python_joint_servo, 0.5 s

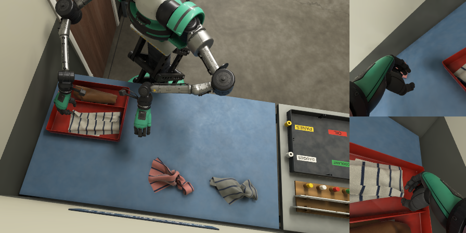R joints 75 22 -88 70 53 -58 49, 601 -50 890, -12 -2 -99, 98 15 -12, 26, tips 15 27 124, 21 68 125, 4 68 125, -13 68 122, -28 70 110. L joints 85 76 -98 127 35 -80 96, 451 317 978, 8 5 -100, -82 -57 -10, 30, tips 15 -24 124, 21 -69 125, 4 -70 125, -13 -70 121, -28 -72 109. Torso joints 328. Base. Camera 655 625 2083, -31 -19 -93, -66 75 7
right.servo_j([1.304, 0.379, -1.542, 1.219, 0.933, -1.012, 0.853])
right.gripper.move(0.026)
right.move_thumb(0.015, 0.027, 0.124)
right.move_index(0.021, 0.068, 0.125)
right.move_middle(0.004, 0.068, 0.125)
right.move_ring(-0.013, 0.068, 0.122)
right.move_little(-0.028, 0.070, 0.110)
left.servo_j([1.486, 1.322, -1.715, 2.218, 0.618, -1.388, 1.675])
left.gripper.move(0.030)
left.move_thumb(0.015, -0.024, 0.124)
left.move_index(0.021, -0.069, 0.125)
left.move_middle(0.004, -0.070, 0.125)
left.move_ring(-0.013, -0.070, 0.121)
left.move_little(-0.028, -0.072, 0.109)
torso.move(0.328)
base.move(0.000, 0.000, 0.000)

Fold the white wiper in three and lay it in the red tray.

right.servo_j([1.272, 0.346, -1.550, 1.172, 0.882, -1.008, 0.932])
right.gripper.move(0.024)
right.move_thumb(0.015, 0.028, 0.124)
right.move_index(0.021, 0.067, 0.125)
right.move_middle(0.004, 0.067, 0.125)
right.move_ring(-0.013, 0.067, 0.122)
right.move_little(-0.028, 0.069, 0.110)
left.move_middle(0.004, -0.069, 0.125)
left.move_ring(-0.012, -0.069, 0.121)
